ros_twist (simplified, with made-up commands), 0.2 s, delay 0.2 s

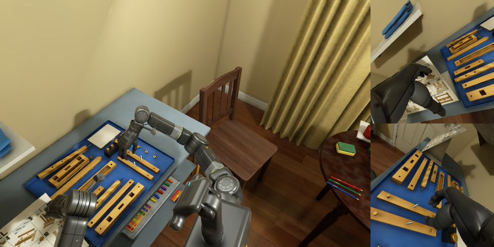R 575 -287 85, 0 0 -100, 30 95 0, 31, tips 15 24 125, 23 70 125, 7 70 125, -10 40 66, -21 39 59. L 528 124 256, 0 0 -100, -100 0 0, 96, tips 15 12 123, 21 -106 124, 4 -106 125, -13 -107 122, -28 -104 102. Base. Camera 65 351 1137, 24 -65 -72, -91 -42 7

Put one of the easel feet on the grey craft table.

right_twist: {linear: {x: 0.000, y: 0.003, z: 0.002}, angular: {x: -0.01, y: -0.01, z: 0.06}}
right_gripper: {position: 0.031}
right_thumb: {thumb_x: 0.000, thumb_y: 0.000, thumb_z: 0.000}
right_index: {index_x: 0.000, index_y: 0.000, index_z: 0.000}
right_middle: {middle_x: 0.000, middle_y: 0.000, middle_z: 0.000}
right_ring: {ring_x: 0.000, ring_y: 0.000, ring_z: 0.000}
right_little: {little_x: 0.000, little_y: 0.000, little_z: 0.000}
left_twist: {linear: {x: 0.000, y: 0.000, z: 0.000}, angular: {x: 0.00, y: 0.00, z: 0.00}}
left_gripper: {position: 0.096}
left_thumb: {thumb_x: 0.000, thumb_y: 0.000, thumb_z: 0.000}
left_index: {index_x: 0.000, index_y: 0.000, index_z: 0.000}
left_middle: {middle_x: 0.000, middle_y: 0.000, middle_z: 0.000}
left_ring: {ring_x: 0.000, ring_y: 0.000, ring_z: 0.000}
left_little: {little_x: 0.000, little_y: 0.000, little_z: 0.000}
cmd_vel: {linear: {x: 0.000, y: 0.000}, angular: {z: 0.00}}
